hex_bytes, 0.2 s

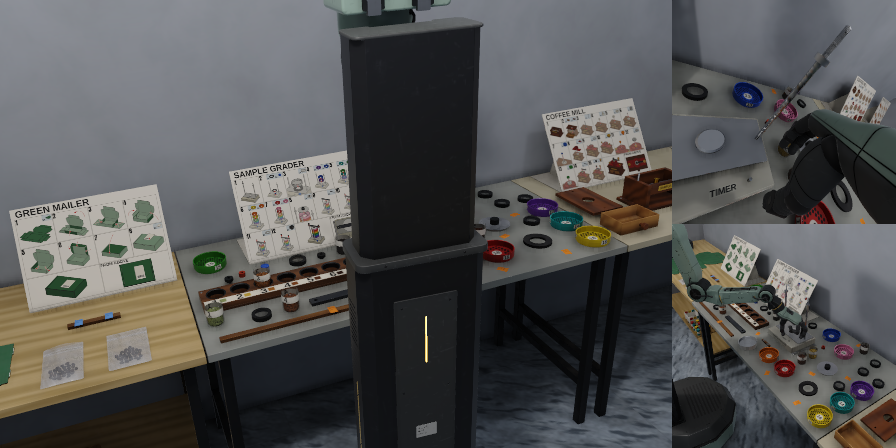R 292 843 1821, 0 100 2, 39 -1 92, 74, tips 19 10 149, 30 103 150, 8 103 150, -14 48 79. Base. Camera 957, -3 42 91, 100 6 0

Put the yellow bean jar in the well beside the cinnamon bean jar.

74BA4582A8107FA82B5AB800800800800800800800800800800800800800800800
